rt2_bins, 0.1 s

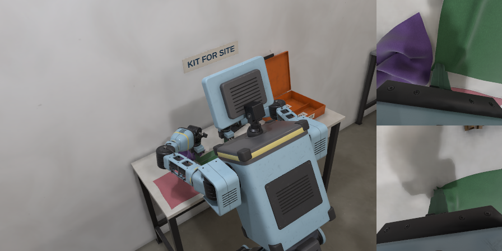R 557 -136 14, -1 1 -100, -100 0 1, 0. L 557 82 14, 0 1 -100, -100 -3 0, 0. Base. Camera -688 669 1213, 75 -34 -56, -49 -86 -13

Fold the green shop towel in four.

0 128 128 128 128 128 128 255 128 128 128 128 128 128 255 128 128 128
